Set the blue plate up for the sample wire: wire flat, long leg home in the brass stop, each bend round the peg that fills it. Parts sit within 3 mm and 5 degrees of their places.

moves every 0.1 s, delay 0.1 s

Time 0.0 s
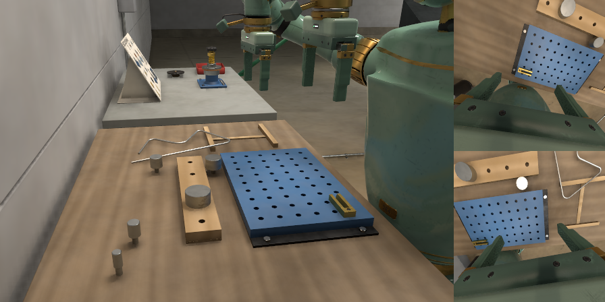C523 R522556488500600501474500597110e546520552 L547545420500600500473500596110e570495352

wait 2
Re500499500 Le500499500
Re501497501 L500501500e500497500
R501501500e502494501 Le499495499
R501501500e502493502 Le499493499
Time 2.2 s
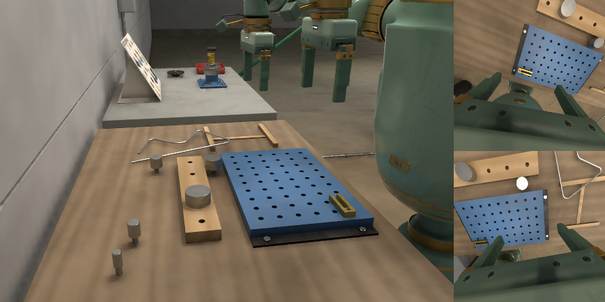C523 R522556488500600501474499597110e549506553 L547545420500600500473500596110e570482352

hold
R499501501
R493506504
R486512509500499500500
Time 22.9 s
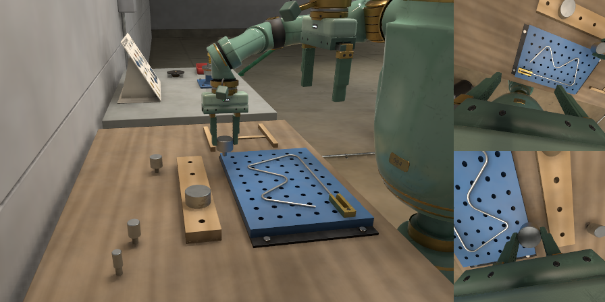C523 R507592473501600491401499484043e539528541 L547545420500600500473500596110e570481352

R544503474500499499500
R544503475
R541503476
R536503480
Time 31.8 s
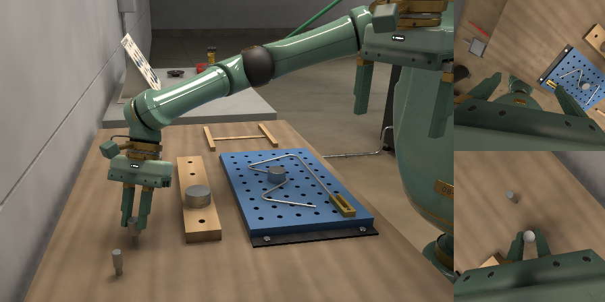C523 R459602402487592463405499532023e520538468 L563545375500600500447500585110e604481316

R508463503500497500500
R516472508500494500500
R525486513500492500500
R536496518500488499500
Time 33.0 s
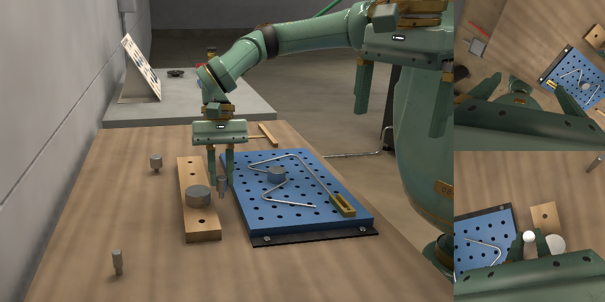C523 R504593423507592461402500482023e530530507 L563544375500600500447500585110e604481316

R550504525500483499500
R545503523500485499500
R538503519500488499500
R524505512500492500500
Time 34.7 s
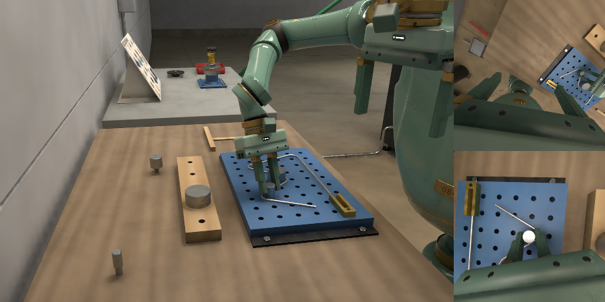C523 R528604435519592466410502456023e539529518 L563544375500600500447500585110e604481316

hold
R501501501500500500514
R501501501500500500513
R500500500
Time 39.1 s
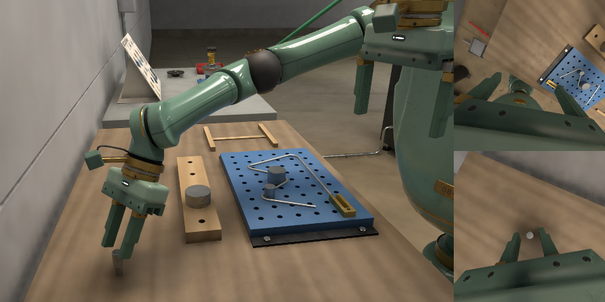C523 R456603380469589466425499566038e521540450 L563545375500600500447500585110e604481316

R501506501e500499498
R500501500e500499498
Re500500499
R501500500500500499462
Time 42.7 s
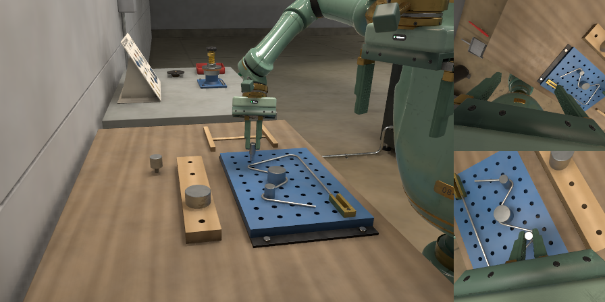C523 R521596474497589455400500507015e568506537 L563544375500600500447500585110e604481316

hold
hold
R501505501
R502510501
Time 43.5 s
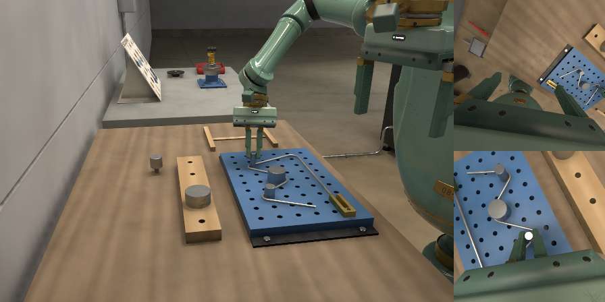C523 R522601474497589455400500507015e565507537 L563545375500600500447500585110e604481316

hold
hold
R501500500
hold
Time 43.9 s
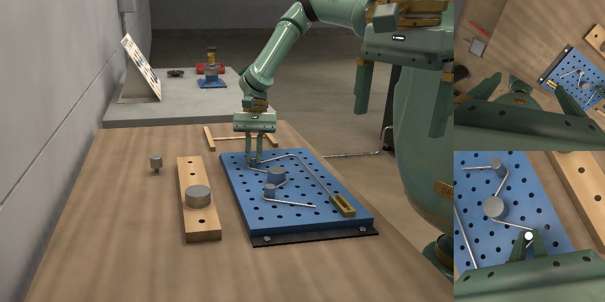C523 R522604474497589455400500507015e564508536 L563545375500600500447500585110e604481316

hold
R501500500500499499515
R501500500500499499513
R500500500500500500500
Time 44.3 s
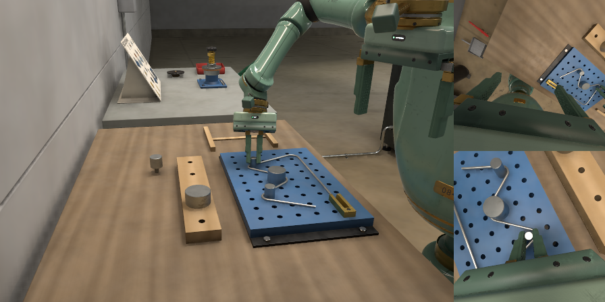C523 R522604474497589455400500506028e564508536 L563545375500600500447500585110e604481316

hold
R500497500
R501488500
R499478500
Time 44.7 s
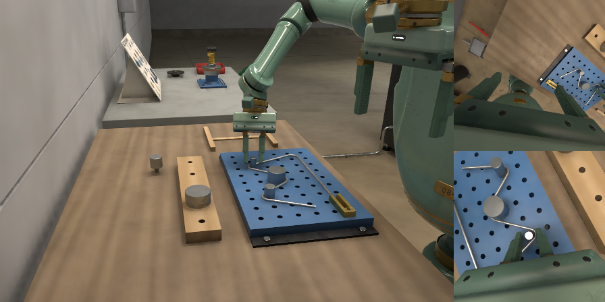C523 R522604474497589455400500506028e564508536 L563545375500600500447500585110e604481316

R489473501500502500500
R476473502500504500527
R462481502500506500500
R451490503499508500500
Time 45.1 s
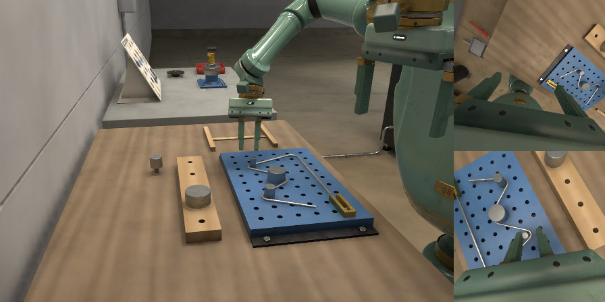C523 R517594475496589455400500509036e567506537 L563544375500600500447500585110e604481316

R446497504499510499500
R444501505500510500500
R443504505500510500500
R443505505500510500500
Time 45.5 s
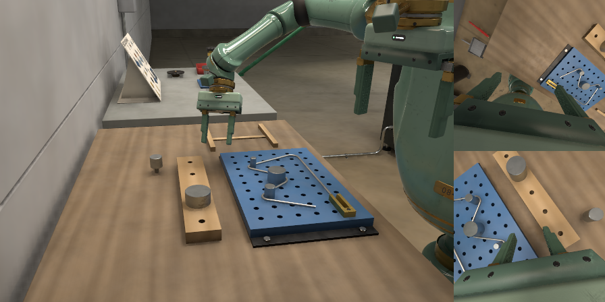C523 R491592477490589455403501524055e553514531 L563545375500600500447500585110e604481316

R444505505500510501500
R446504505501510501500
R451504504501509501500e472515474
R457505504500508501500
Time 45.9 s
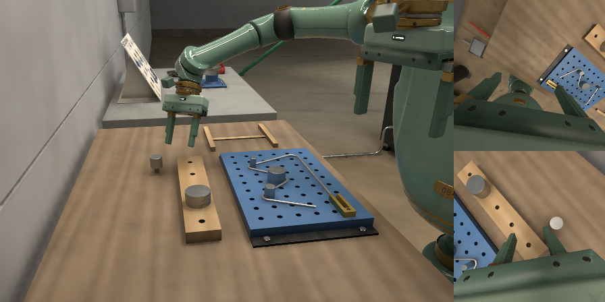C523 R468594479485589457407502537055e540523521 L563544375500600500447500585110e604481316

R470505503501506501500
R485507502
R494504501
R499501501500501501500
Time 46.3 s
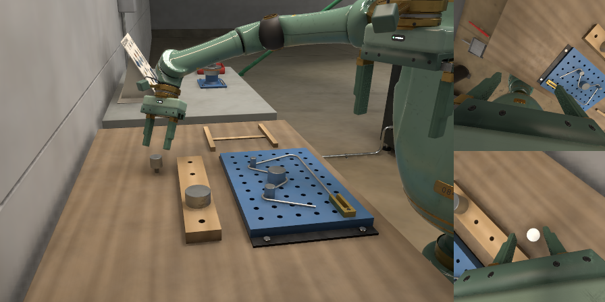C523 R457596480482589458410502543055e535525515 L562545375500600500447500585110e604481316

hold
hold
R499506501
R499512501
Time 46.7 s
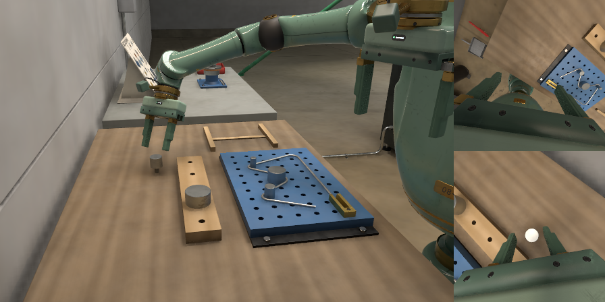C523 R457596480481589458410501544055e535526515 L563545375500600500447500585110e604481316

R500517501501500501500
R500518501
R500515501
R501512501
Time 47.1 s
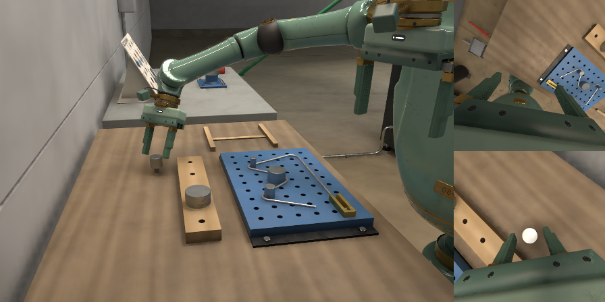C523 R456604481480589459410500543055e534529512 L563545375500600500447500585110e604481316

R501507501
hold
hold
R500499500500500500460
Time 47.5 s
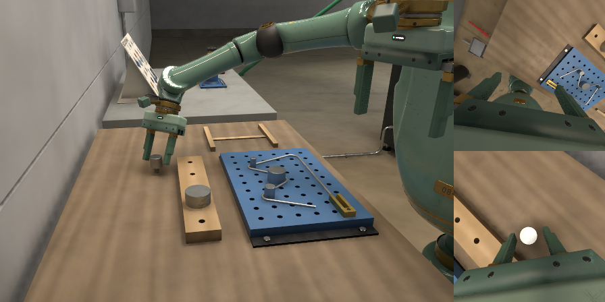C523 R457606481480589459410500544055e534530512 L563545375500600500447500585110e604481316

R500499500500500500460
R500499499500500500460
R500499500500500500490
R501498500500500500490
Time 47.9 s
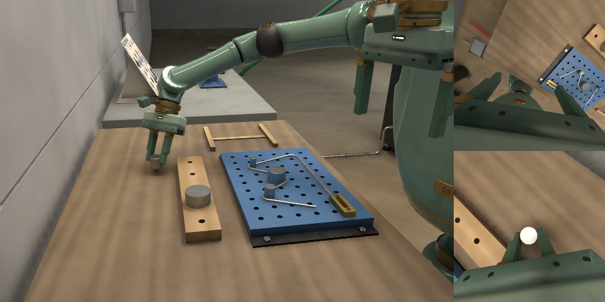C523 R456606481480589459410500544032e534530511 L563545375500600500447500585110e604481316

R501488500500500500490
R501476500
R503465500500499500500
R508460500500498500500
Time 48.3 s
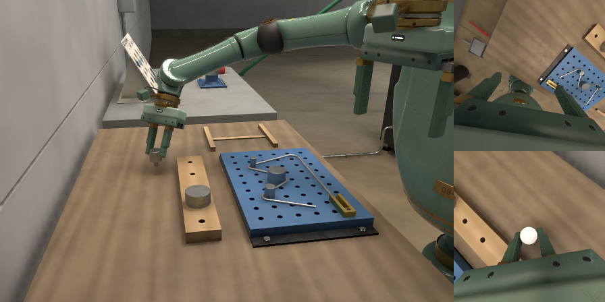C523 R457598481480589459410500543032e535526515 L563545375500600500447500585110e604481316

R519470501500496500500
R530486503499494500500
R543496504499491500500
R553500505500489499500
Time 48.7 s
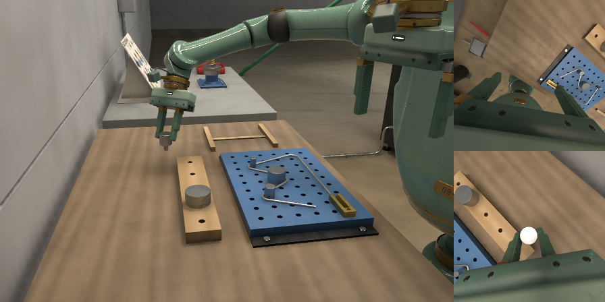C523 R469590482483589458407499535032e544520524 L562545375500600500447500585110e604481316

R557501505500488499500
R558502505499488499500
R559502506499488499500
R559502506500488499500e532484516
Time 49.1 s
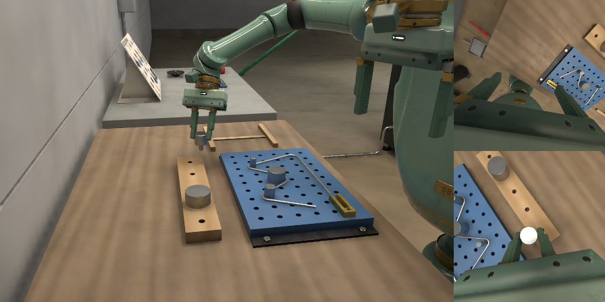C523 R493591484491589455402500519032e558511533 L563545375500600500447500585110e604481316

R559502506500488500500
R558502505499488500500
R559503506500488499500
R558503506500488499500
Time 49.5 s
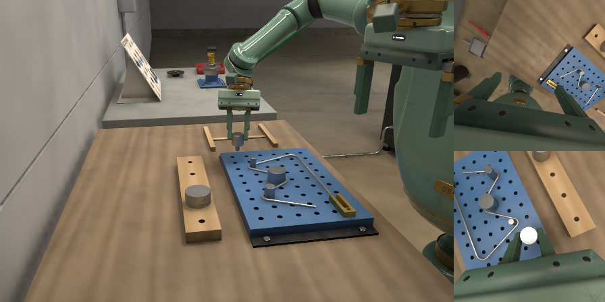C523 R518592486499589455400500502032e572504539 L563545375500600500447500585110e604481316

R558502506500488499500
R557502506500488499500
R553502506500489499500e531490503
R545503505500491499500
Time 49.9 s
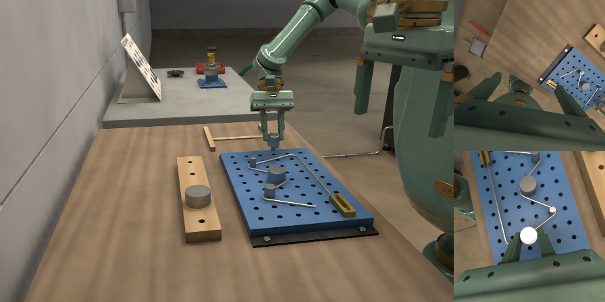C523 R539593488506589455401500487032e582499540 L563545375500600500447500585110e604481316

R530505503500494499500
R515506502
R505504501500499500500
hold
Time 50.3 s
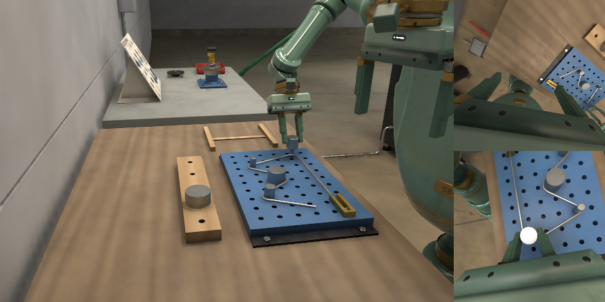C523 R550595489510589455402501480032e589497540 L563545375500600500447500585110e604481316

hold
hold
R500505500
R501511499
R501513500
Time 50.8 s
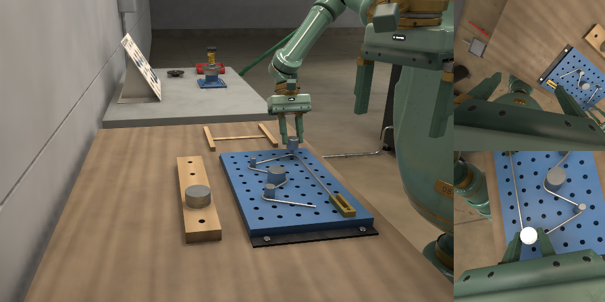C523 R550597489510589455402501480032e588498541 L563544375500600500447500585110e604481316

R500513500
R500512500500500500500
R501510500
R501506501
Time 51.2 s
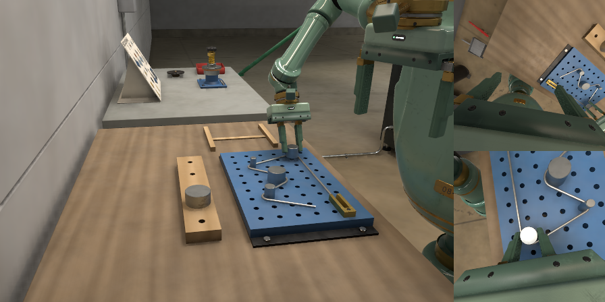C523 R550603489510589455402501480032e584501541 L563544375500600500447500585110e604481316

hold
hold
R500500500
R500501500500500500515
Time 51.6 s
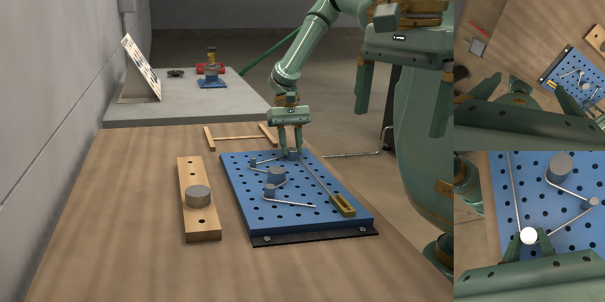C523 R550604489510589455402501480032e584502541 L563545375500600500447500585110e604481316

R500501500500500500513
hold
hold
R501498500
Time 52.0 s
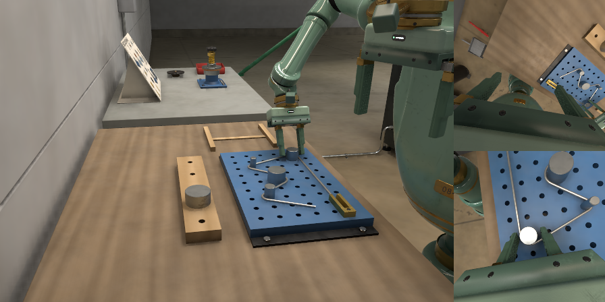C523 R550604489510589455402501480045e584502541 L563545375500600500447500585110e604481316

R501492500
R500484500
R500475500
R500467500500500500540
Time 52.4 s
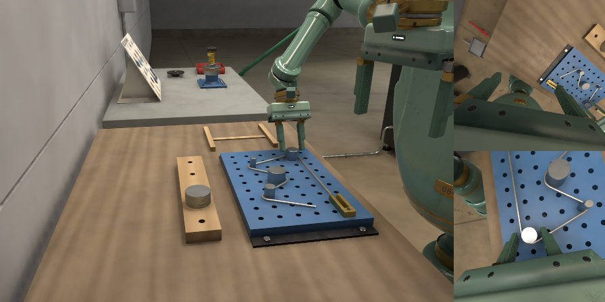C523 R550598489510589455402501480045e587498541 L563545375500600500447500585110e604481316

R500462499500500500540
R501463499500500500540e521485496
R501470499499500500529e517490496
R500479500e511493497
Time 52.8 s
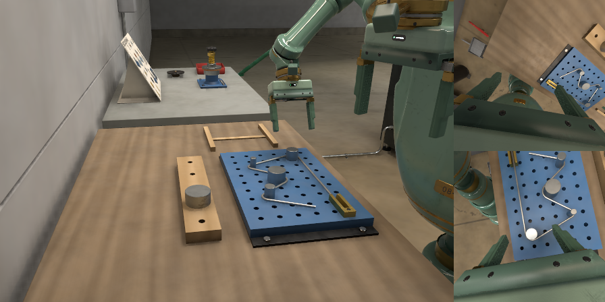C523 R550583488509589456402500480110e596491539 L563545375500600500447500585110e604481316

R500489500e504497498
hold
hold
hold
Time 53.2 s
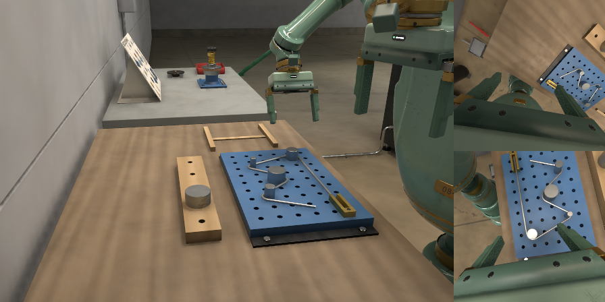C523 R550580488510589455402500480110e598490539 L563545375500600500447500585110e604481316

hold
hold
hold
hold
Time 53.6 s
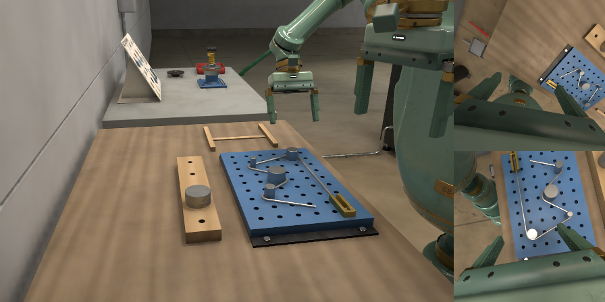C523 R550581488510589455402500480110e598490539 L563545375500600500447500585110e604481316

hold
hold
hold
hold
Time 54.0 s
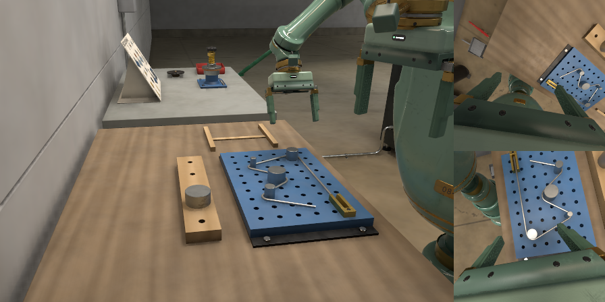C523 R550581488510589455402500480110e598490539 L563545375500600500447500585110e604481316

done
